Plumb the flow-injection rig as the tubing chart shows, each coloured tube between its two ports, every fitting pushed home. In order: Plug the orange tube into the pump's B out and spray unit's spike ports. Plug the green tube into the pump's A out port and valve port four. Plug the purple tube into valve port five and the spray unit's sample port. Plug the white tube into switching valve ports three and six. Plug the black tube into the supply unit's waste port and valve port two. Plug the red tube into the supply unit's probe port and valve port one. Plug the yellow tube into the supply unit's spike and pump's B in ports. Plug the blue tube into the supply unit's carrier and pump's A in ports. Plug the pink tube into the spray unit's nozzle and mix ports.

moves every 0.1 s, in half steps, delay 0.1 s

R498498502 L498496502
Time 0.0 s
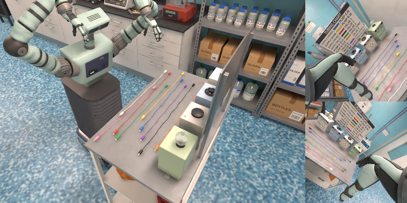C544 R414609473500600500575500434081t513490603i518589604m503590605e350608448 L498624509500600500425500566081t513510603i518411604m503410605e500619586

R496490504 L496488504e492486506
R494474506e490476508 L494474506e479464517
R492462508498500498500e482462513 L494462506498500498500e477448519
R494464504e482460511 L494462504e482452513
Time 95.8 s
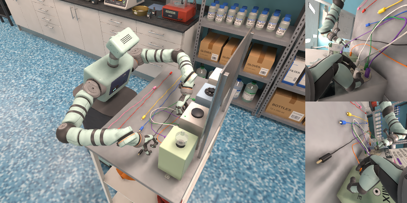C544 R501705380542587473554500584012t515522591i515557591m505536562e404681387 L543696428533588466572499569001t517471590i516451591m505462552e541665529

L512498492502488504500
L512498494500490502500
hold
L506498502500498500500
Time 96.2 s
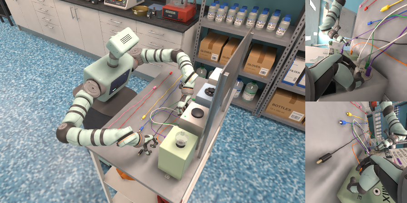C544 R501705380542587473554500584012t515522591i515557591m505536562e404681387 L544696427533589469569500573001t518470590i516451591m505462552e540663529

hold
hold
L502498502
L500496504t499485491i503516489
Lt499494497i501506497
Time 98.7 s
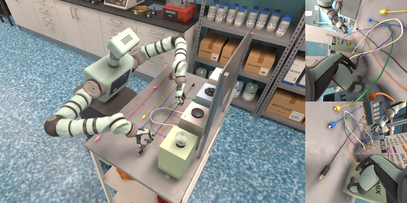C544 R494700384530587460579500561012t515522591i515557591m505536562e392673391 L544695452544588483536500593012t514478590i514443591m505464562e541649552

R488500510500532500500 L512514572502464500500
R488500510500532500500 L510516574502464500500
R486500510500532502500 L510514574502464498500
R486498510500528500500 L510510566502468498500
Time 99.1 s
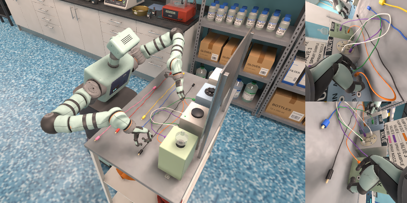C544 R490701385518587454593500537012t515522591i515557591m505536562e388669392 L547700471548588498505500600012t514478590i514443591m505464562e539645567

R488498508500526500500 L508510556502472500500
R490500506500520500500 L507508540502478500500e493492516
R494500506500512500500 L503504526500486500500
R496498504500506500500 L502500514
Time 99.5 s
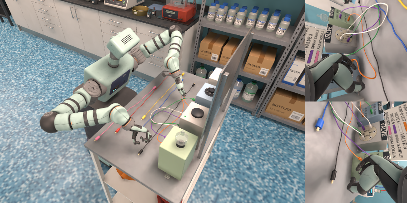C544 R488702386511587451597500523012t515522591i515557591m505536562e388669393 L549702480547588505490500599012t514478590i514443591m505464562e537644571

R498496502 L500498506
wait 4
R498498502
hold
hold
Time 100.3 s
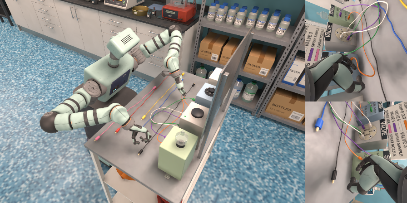C544 R488702386511587451598500521012t515522591i515557591m505536562e388669393 L549702481547588506488500599012t514478590i514443591m505464562e537643572

hold
R496490502 L498492504
R496476504e502490500 L498478504500500498500e506500500
R496462504498500498500e504478500 L496460504e506492500
R496450504e504472500 L494448506e502478502
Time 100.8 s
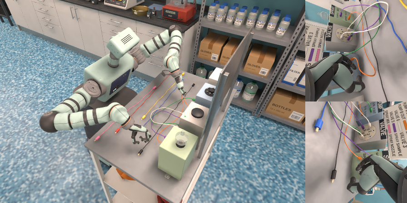C544 R487700386511587451598500521012t515522591i515557591m505536562e388668393 L549700481548588506488499599012t514478590i514443591m505464562e537644573

R496444506e508470498 L496446504e500474502
R498444504e510468500 L500446502e496470500
R500454500e508472500 L500456502e496474500
R502464500e508476500 L500466500e498478498
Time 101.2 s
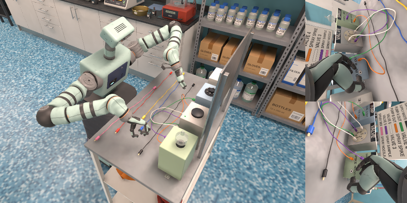C544 R487688387511586451598499521012t515522591i515557591m505536562e387659393 L548688482548587506488499599012t514478590i514443591m505464562e537637574

R502464502e506476500 L500464500e496476498
R498466502e506476502 L500464502e496476500
R498466502e506476502 L500466504e498478500
R500460502e508470502 L500462502e498478500
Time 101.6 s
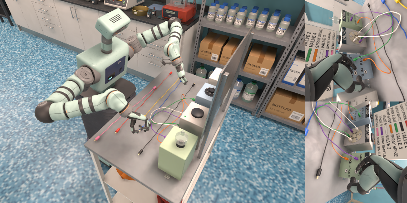C544 R487680386511586451598500521012t515522591i515557591m505536562e388653394 L548680481548588506488499599012t514478590i514443591m505464562e535631574

R500462502e508470502 L500464502e498478498
R500468502500500502500e508474502 L502468502e498480496
R500478500e508478502 L500478500e500488496
R502490500 L500492500500500500500e504506494
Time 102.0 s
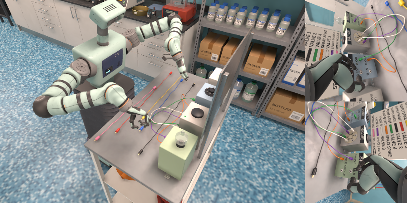C544 R487672386511586451598500521012t515522591i515557591m505536562e388646395 L549672481548587506488499599012t514478590i514443591m505464562e535626575

R502498502 Le506516498
L502498502
L500496502
R498494502500500500500
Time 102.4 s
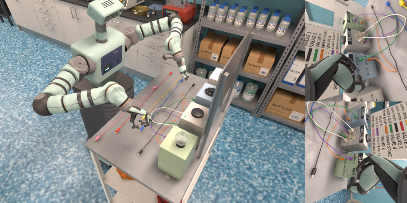C544 R488672386510586451598500521012t515522591i515557591m505536562e389645395 L549672481548588507488499599012t514478590i514443591m505464562e535627574

hold
R496500504500504500500 L502500508500496500500
R498506504500508500500 L507506516500492500500
R498516502500512500500 L513516526500488500500
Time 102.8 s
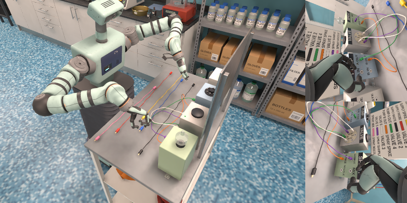C544 R487672386510587451598501520012t515522591i515557591m505536562e389645395 L549672481548588507487499599012t514478590i514443591m505464562e535627575

R498526502500516500500 L519524535500482500500
R498536504500522498500 L525532545500474498500
R498542504498526498500 L528538553500470498500
R496544502498528500500 L532540557500468500500
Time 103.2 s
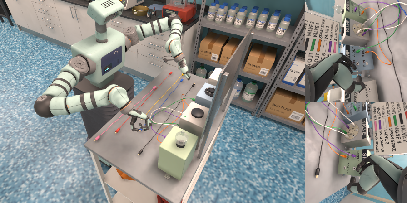C544 R487679386504587450600500507012t515522591i515557591m505536562e390647395 L553678489547587514473499596012t514478590i514443591m505464562e535629578

R496546502500530500500 L532544557500468500500
R496546502500530500500 L534544559500466498500
R498546502500530500500 L534544559502466498500
R496548502500530500500 L534542559502466498500e500510510
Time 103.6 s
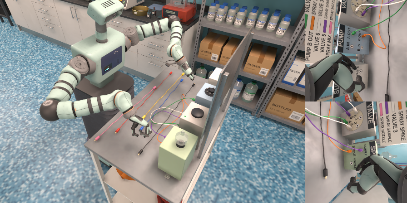C544 R486690386492587451599500485012t515522591i515557591m505536562e394653394 L561689502542587525450500587012t514478590i514443591m505464562e535633584

R496548500498528500500 L532544557500466498500
R496546500498528500500 L530546553500468498500
R496546502500528500500 L528550551502470498500
R496540502500526500500 L523546539500472498500
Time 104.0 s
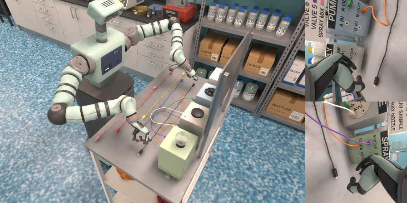C544 R485702386481586453593500463012t515522591i515557591m505536562e400659395 L568700515535587535429500571012t514478590i514443591m505464562e535636587

R496534500500522500500 L517542527500476500500
R498524500500514500500 L509532518500484500500
R498514502498510500500 L504520512500490498500
R496504502 L500508506500494498500
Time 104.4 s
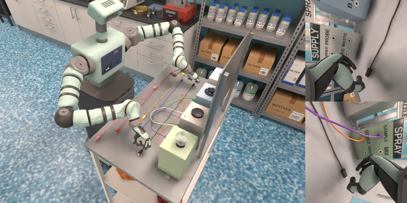C544 R485710386474587457586500448012t515522591i515557591m505536562e404665396 L573710521528587541418500557012t514478590i514443591m505464562e536641586

L500500502
hold
hold
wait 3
L496496500
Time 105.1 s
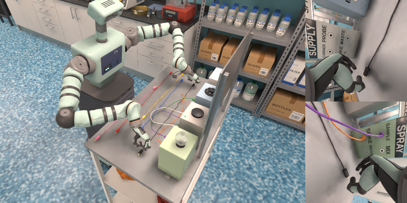C544 R485711386473586457584500446012t515522591i515557591m505536562e405665396 L573711522528586542416500555012t514478590i514443591m505464562e537642585

hold
L498496500
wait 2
R500512500500502500500i500499500 L500512502500498500500t500499500i500501500
R500526498500504500500 L502526502t500496499i500504499m500500499
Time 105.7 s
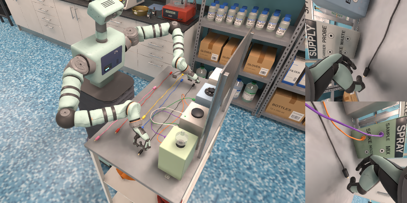C544 R485711386473586457584500446012t515522591i515557591m505536562e405666396 L573711522528586542416500555012t514478590i514443591m505464562e537643585

R502528500500504500500 L502528502500498500500t500498500i500502500m500499500
R500526500500504500500 L502526502500498500500t500500501i500499500
R498524500 L500522502t500501501i500498501
R498518502 L498518502
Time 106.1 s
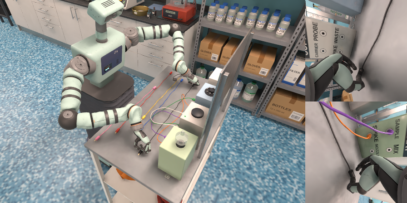C544 R485718385471586458582500443012t515522591i515556591m505536562e406670397 L574718522527586543416500553010t514476590i515445591m505463562e538647583

R498508502 L498510500t500501500
R498504502t500501500
hold
Lt501501500
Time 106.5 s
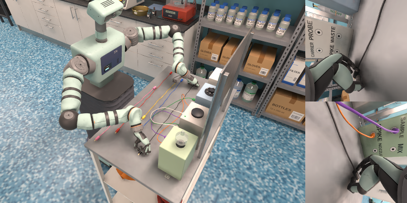C544 R485720385472586458582499443011t514522590i514557591m505536562e407671397 L574720522527586542415501553011t514477590i514444591m505463562e538647583

Rt501504501i501496501 Lt501496500i500504500
hold
hold
Ri500495500 Li501504501
Rt500502500 Lt501498501i501504501
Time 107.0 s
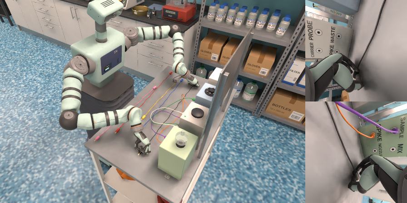C544 R485720385472586458582499443007t514526590i515554591m505536562e407671397 L574720522527586542416501553007t514474590i515447591m505463562e538647583

Rt501500500i500495500
Rt501497500i501496501 Lt501500500
Rt501500500i500498500 Lt501499499i500503499m500500499
Rt501505498i501496498m500500498 Lt501494496i501507496m500500497
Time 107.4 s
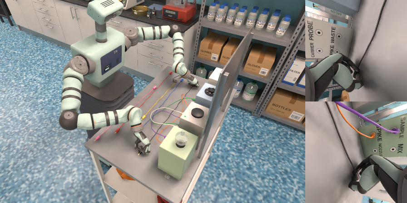C544 R485720385472586458582499443005t514526590i515551591m505536562e407671397 L574720522528586542416501554004t514473591i515449591m505463562e538647583

Rt501511496i501492496m500500497 Lt502490495i502510495
Rt502510496 Lm500500497
Rt502510496i502491497m500500497 Lt501491496m500500497
Ri502491496m500500497 L496502502
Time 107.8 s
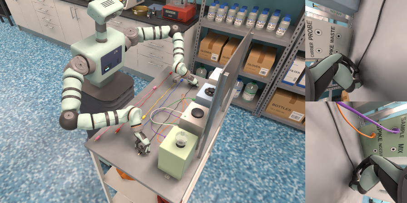C544 R485720385472586458582499443002t514528589i515550590m505536560e407671397 L574720522527586542415501553002t515472589i516450590m506463559e538647583

Li501509496m500500497
Rt501510496i501490496m500500497 Lt502491497i501510496
R496494504 L494494502
R490480510 L488480504m500500498
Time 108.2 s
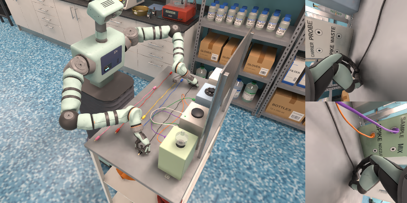C544 R485720386472586458582499443002t515529589i516549590m505537556e406670397 L574720522527586542416501553002t514471589i517450591m506463556e538647583

R481460517t501508497i502492496m500500498 L478462509e496474512
R469444527t500505498i501495497m500500498 L463446517t501494498i499507497m500500498e493466518
R453440539i501494497 L447442526t501495498i499506497m500499498e489464526
R438442550t501507496i501493496m500501498 L433444536t502494498i500507496
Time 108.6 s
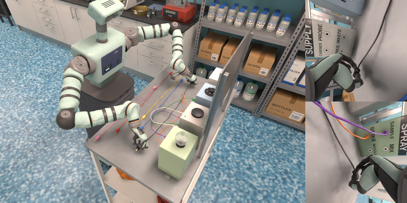C544 R481713389472586458583499444002t515528590i516549591m505537554e404667396 L569713524527586542416501554002t514471589i517451591m506463554e537642586

R438446556500496502500t501509496i501492496 L433450536500502500500t502493497i501508495
R452458556502490502500t501510495i501491495 L443464528502506502500t502491496i502509495
R478466553502482502500i501490495 L464474515502514502500t502490495i502510494
R502478552502474502500t501511495i502489495 L486486498500522502500
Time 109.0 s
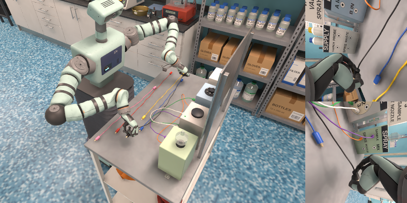C544 R469702400474587457585499447002t515528590i516549591m505537553e396659395 L555703531529586541417501556003t515472590i515451591m506462553e533636595

R518482551502468502500 L500494486500530502500t501491497i501510495
R524482549502464500500t501509496i501491495 L509498480500534502500t501494498i501506497
R526484549502464500500t501508497i499492496 L513500480500534500500t501495499
R526486549502464500500t502509496i500491495 L513502480500536500500t501494498i501507497
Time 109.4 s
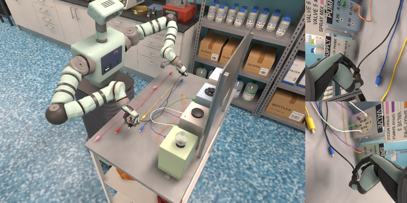C544 R473697413486587452596500472002t514528590i517549591m505538552e399658394 L556701527537587533434499575003t515472590i515451592m506462553e530636600

R526486549502464500500t501506498i500494497 L513500478500536502500t501492497i501508496
R527484547502464500500t501507497i501493496 L513500478498536502500t501491496i501509495
R529486541502462500500t501508496i501492495 L513502480498536502500t502490496i502510494
R531488533502462500500t501510495i502491495 L513502480498536502500t502489495i502511493
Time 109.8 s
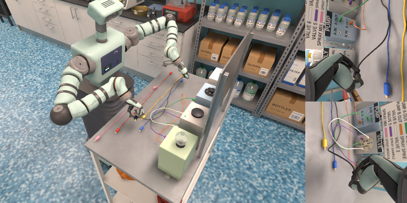C544 R479695422497587451600501496003t515528590i515549592m505538552e402660395 L559702522543587524454499589003t515472590i515451592m506462553e529636602

R535488525502464500500t501511494i502490494 L513502480498536502500
R538488515502464498500 L513502480500536502500
R538488503502464498500t501511495 L513502480500536500500e502492492
R540490495502464500500 L513500478498536500500e504494488
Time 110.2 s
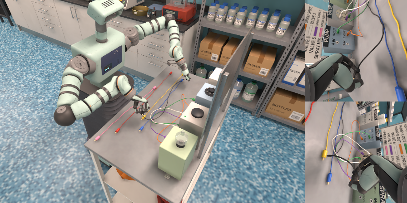C544 R488693428511588453597501525002t515528590i515548591m505538552e405661395 L562703517547588511480498598002t515472590i515451591m506462553e529636603

R542490491502462500500 L513500478498536502500e507496484
R542490491502462498500 L515502480500536502500
R542490489502464498500 L515502480500536502500
R544490489500464498500 L515500480500536500500
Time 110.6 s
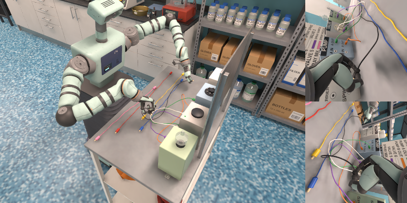C544 R500691426525588460584501554002t515528590i515548591m505538552e407663396 L566704512546588496511499599002t515472590i515451591m506462553e530634599

R548494488500462498500 L517498479500536498500
R552500488500462500500 L517500479500536500500
R558506488500466500500 L517502475498536502500
R562514486500474498500 L519504475498534502500
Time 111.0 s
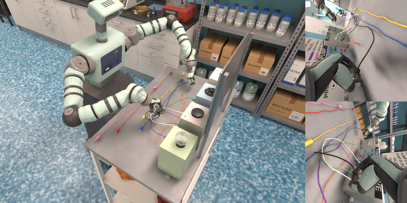C544 R510690424534589468568500574002t515528590i515548591m505538552e413665397 L570705507544589485534499594002t515472590i515451591m506462553e532637596

R559516482500482498500 L525506473498528500500
R551514478500488500500 L533508471498518500500
R541512477 L533508473500510500500
R531510481498498498500 L529508477e511518456
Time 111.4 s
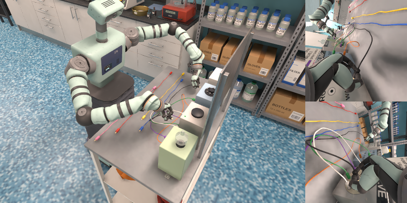C544 R525695419538589476555499584002t515528590i515549591m505538552e427669402 L577707499538589475554501584002t515472590i515451591m506462553e537648587

R518506487 L519504485
R506500494
Rt501509496i502491495 L498496500t501493497i502508495
Rt500506498i501494497 Lt501496499i501505497
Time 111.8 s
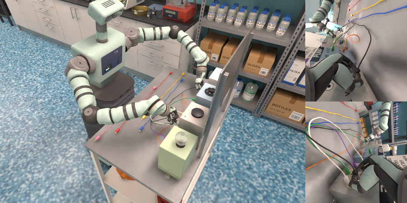C544 R529696417539589475554500584002t515528590i515549591m505538552e430669403 L581709497538589475554500584002t515472590i515451591m506462553e538649583

Rt500504498i501495497
hold
Rt500505498
R498496498
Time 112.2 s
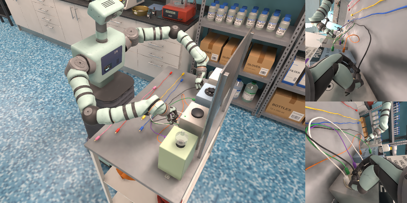C544 R529696417539589475555500584003t514527591i516548591m505538552e430669403 L581709497539589475554500584003t515472590i515451591m506462553e538649583

hold
hold
hold
R502498498500502500500 L502496498
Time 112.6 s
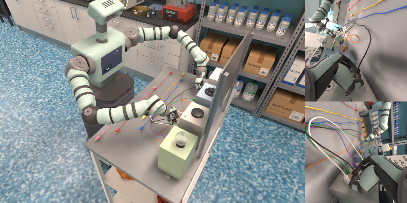C544 R529696417539589475555500584003t514527591i516548591m505538552e430669403 L581709497539589475554500584003t515472590i515451591m506462553e538649583

R506498496500504502500 L506496494
R506496496502504502500 L506496494
R506496498502504500500 L508494494
R504496498500504500500 L504494494e502516488
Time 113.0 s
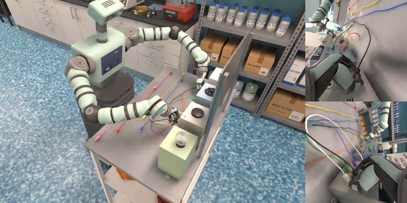C544 R531696416537589475557500582003t514527591i516548591m505538552e431669404 L583709496538589475554500584003t515472590i515451591m506462553e538650582

R504496498 L502496496e502518490
R504496496 L504498498
R504496496 L506496498
L502496498
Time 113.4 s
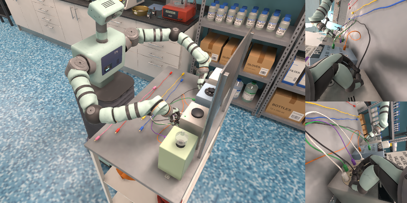C544 R532696415537589474558500582003t514527591i516548591m505538552e433669404 L584708495538589475554500584003t515472590i515451591m506462553e538652580

R500498498t501506498 Lt500495498i501506497
L500498498t500493497i501507496
Rt501507497i501494497 Lt500495498i501506497
R498498498500498500500t501510496i501492496 Lt500493498i501508496
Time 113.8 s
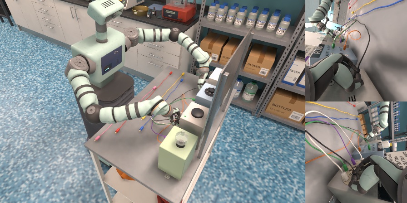C544 R533696415537589474558500582003t515527591i516548591m505538552e433669405 L584708494539589475554500584003t515472590i515451591m506462553e538652579

R498498498500492500500t501515492i502487492m500500501 L500498500498506496500t501488495i503512493m500501501
R498498498500484500500t502520488i503483488 L500500500496514494500t502483491i504517489
R502500496500480500500t503522487i504481486 L504500498498520496500t502481489i504519487e501532484
R504500494500478500500t503521487 L506500498500522498500t502479487i505520485
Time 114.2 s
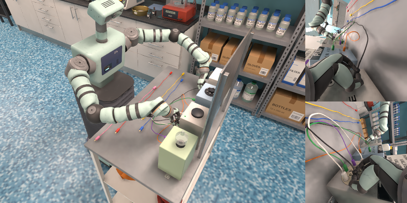C544 R532696415539589477551500586002t515529590i516549591m505538553e434669405 L585709494539587471560500580002t515472590i515451591m506463553e538653580

R506500490500482500500i504480485m500500499 L508500496500518500500m500499499e501530470
R506500490500488500500 L510498494500512500500e501524470
R506500490500490500500 L510498494500508500500e501516474
R506498490 L510496494500506500500e501512476
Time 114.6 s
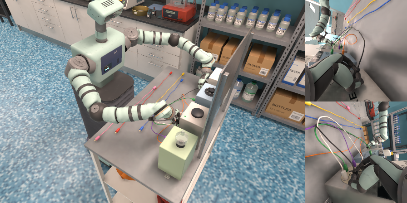C544 R533696414542589483538500592001t517530590i516549591m505538552e438669408 L586709494535587466570500571001t516471589i515451591m506462553e539660575

R508500490500504500500 L510496490502498502500e499510482
R512500492500512500500 L510496488502488502500
R510500492500510500500t499519488
L508496492500496502500
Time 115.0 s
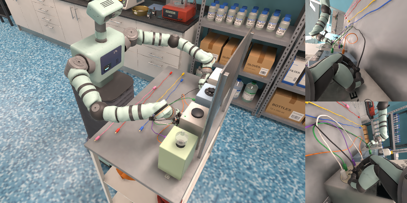C544 R534696414541589481542500591001t519530589i516549591m505537552e439669408 L586709494535588468568500574001t517470589i515451591m506462553e538661573

hold
hold
hold
R500498498 L502496498
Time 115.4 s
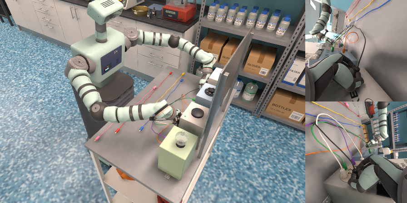C544 R535696413541589481543500590001t518530590i516549591m505537552e439668408 L587709493535588468567500574001t517470589i515451591m506462553e539661573

R498498500t499515492i503484489 L498496500t500485491i503515490
Rt499505498i501494497 Lt500494497i501506497
R498498500t500499500i500501500 Lt500501500i500500501
Rt500499500 Lt500501500i500499500
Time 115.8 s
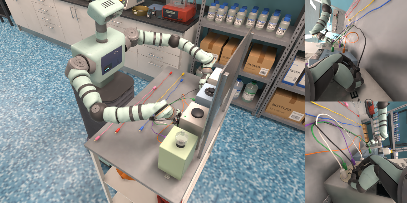C544 R535696413541589481543500590002t518529590i516550591m505537552e438668407 L586709493535588468567500574002t517471589i515451592m506462553e539661574

Rt501498500i500502500 Lt500502500i500499500
Rt500498500i500502500 Lt500502500i500498499
Rt500496501i500504500 Lt499504500i499496499
Rt500496501 Lt499504500
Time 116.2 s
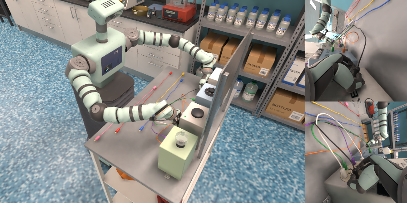C544 R535696413541589481543500590005t519527590i516552591m505537552e438668407 L587709493535588468567500574006t517473589i515449591m506462553e539661574

Rt499498500m500500502 Lt499502500i499497500m500500501
Rt498499500i499501500m500499505 Lm500501504
R496494502t497498500i499502500m500498506 L494494502t498502501i499497501m500502506
R490484506t497498500i499502500m500499506 L490484506i500498500m500501506
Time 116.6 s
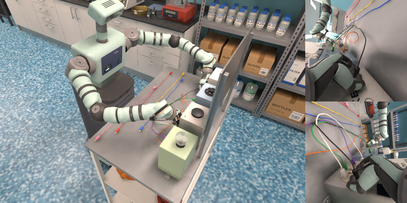C544 R535696413541589481543500590009t517524591i515555591m505537555e438668407 L587709493535588468567500574010t516476590i515445591m506462555e539661574

R484474507m500500505 L484472511i500498500m500500506
R476470507500504500500m500501504 L477466515500494500500
R468472503500510500500t499499500i500501500 L475466515500486500500
R462480495500518500500 L473468515500478500500
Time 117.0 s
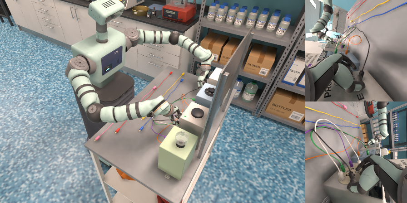C544 R530691414540589479547500588012t515522591i514557592m505537562e433666404 L583703496537588470563500578012t515478590i514443591m506463562e538656582

R458488487500524498500 L471472517500472500500
R453492482500530498500 L471474517500468500500
R449492480500532500500 L471472517500466500500
R449492478500534500500 L469472517500466500500
